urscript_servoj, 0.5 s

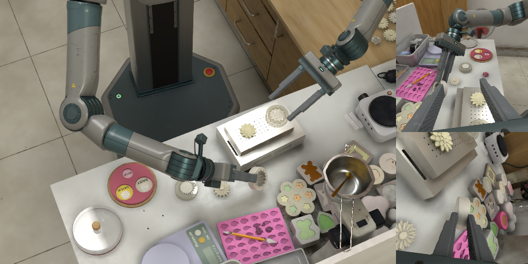R joints 50 22 -55 81 -94 60 -107, 681 41 843, 9 77 -63, 56 48 67, 20. L joints 69 67 -81 117 -62 35 -42, 560 174 988, 23 -83 -51, -95 -31 9, 70. Torso joints 709. Base. Camera 1384 -389 2545, -46 17 -87, 32 95 2
servoj([0.8798, 0.3849, -0.9621, 1.4071, -1.6450, 1.0412, -1.8594]) # right
rq_move(216) # right
servoj([1.2055, 1.1689, -1.4066, 2.0376, -1.0785, 0.6035, -0.7364]) # left
rq_move(115) # left
set_torso([0.709])
set_base([0.000, 0.000, 0.0000])

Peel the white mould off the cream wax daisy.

servoj([0.8101, 0.3314, -0.9593, 1.2862, -1.6049, 0.9444, -2.5117]) # right
rq_move(236) # right
servoj([1.1625, 1.1914, -1.3592, 2.0401, -1.0226, 0.6171, -0.9017]) # left
set_base([0.000, 0.000, 0.0004])
